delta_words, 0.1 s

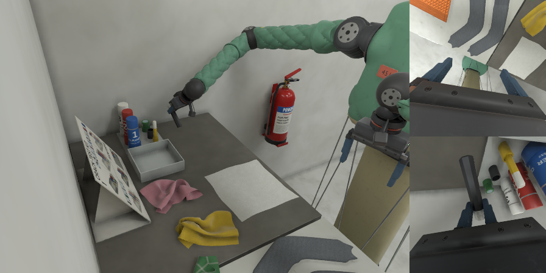R -135 669 1255, -52 74 43, -67 -4 -74, 23. L 426 454 570, 0 100 0, -65 0 76, 110. Base. Camera 838, 2 55 84, 100 -3 0

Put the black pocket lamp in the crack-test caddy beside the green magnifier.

R left 13 up 5 near 3 tipaway 6 ccw 5 tipleft 5 close 23 L right 0 B500500500
